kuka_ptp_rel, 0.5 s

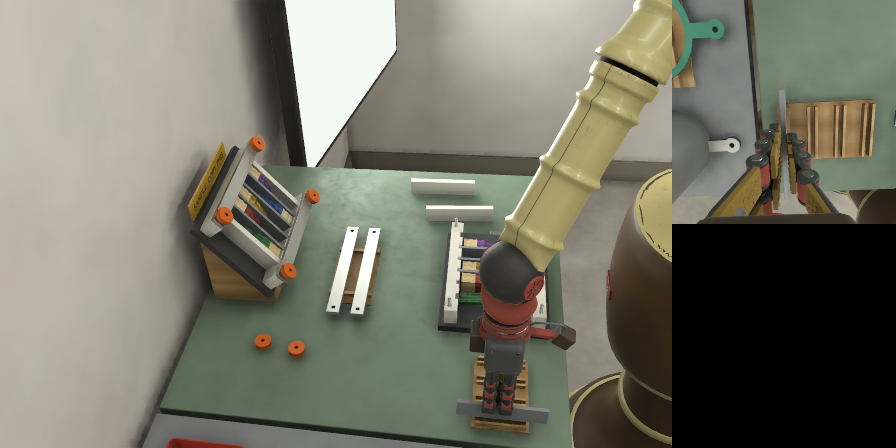R joints -46 15 35 93 0 36 46, 413 390 69, 1 0 -100, 0 -100 0, 5. Torso joints 186. Base. Camera 451 1081 1022, 20 -73 -65, -98 -19 -8

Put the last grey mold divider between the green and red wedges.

PTP_REL {A1 7.35, A2 -10.82, A3 -0.91, A4 8.29, A5 0.81, A6 3.21, A7 -8.00}
GRIP(0.3)
